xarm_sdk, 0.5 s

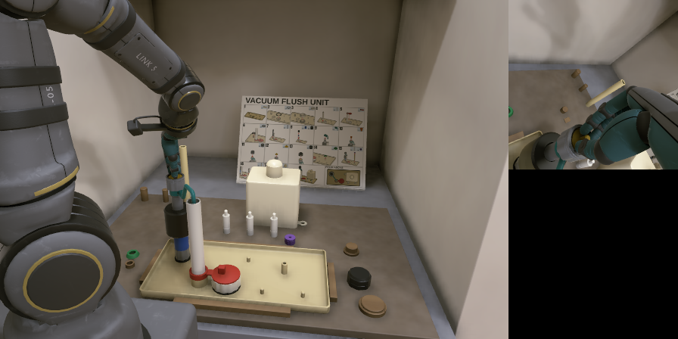R 436 16 240, 0 0 -100, 90 43 0, 7, tips 12 28 105, 18 47 106, 3 48 106. Base. Camera -222 -237 541, 91 12 -40, 13 -99 0
arm.set_servo_cartesian([436.1, 15.8, 240.0, -179.9, 0.0, 115.7])
arm.set_gripper_position(76)
arm.move_thumb(12.5, 28.1, 104.8)
arm.move_index(17.7, 47.4, 105.5)
arm.move_middle(3.1, 48.3, 105.9)
base.move(0.0, 0.0, 0.0)

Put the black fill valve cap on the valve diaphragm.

arm.set_servo_cartesian([435.7, 15.3, 265.1, -180.0, 0.0, 115.7])
arm.set_gripper_position(217)
arm.move_thumb(12.5, 22.8, 104.9)
arm.move_index(17.7, 55.8, 105.5)
arm.move_middle(3.1, 56.6, 106.0)
